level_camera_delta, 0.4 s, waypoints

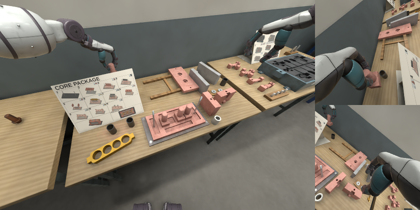R 465 238 492, 0 100 0, -50 0 87, 46, tips 22 25 153, 30 91 155, 6 92 155. L -301 375 633, 1 100 0, -56 1 -83, 25, tips 22 -32 153, 30 -78 155, 6 -76 154. Base. Head 0 51. Camera 618, 0 78 63, 100 0 0

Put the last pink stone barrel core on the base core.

R500500500500500500499t500500500i500501500m500500500 L578365445499473499485t503478494i499516495m500505498 B500500500
